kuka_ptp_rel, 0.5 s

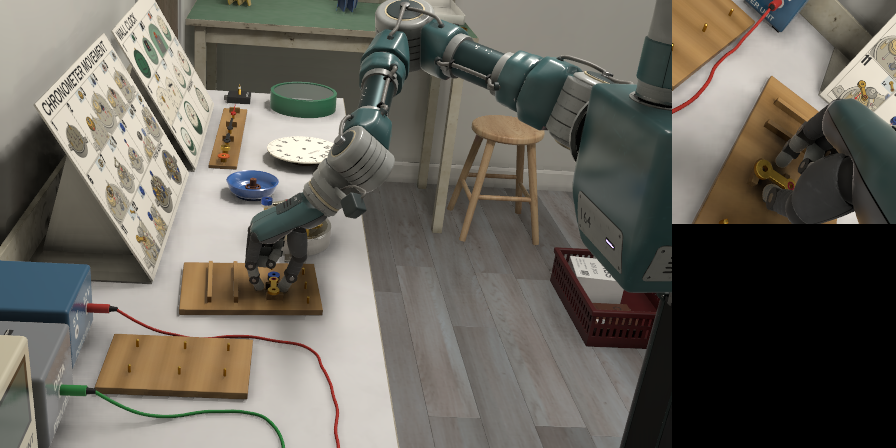R joints 104 51 -120 125 42 -65 92, 510 -130 26, 6 0 -100, 100 -3 6, 9, tips 15 30 124, 15 64 125, 7 43 74, -10 40 67, -21 39 60. Torso joints 643. Camera 600 920 623, -15 -89 -43, -99 13 8

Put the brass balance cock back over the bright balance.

GRIP(0.0)
SET_thumb({thumb_x -0.1, thumb_y 6.4, thumb_z -0.1})
SET_index({index_x 0.7, index_y -6.5, index_z 0.1})
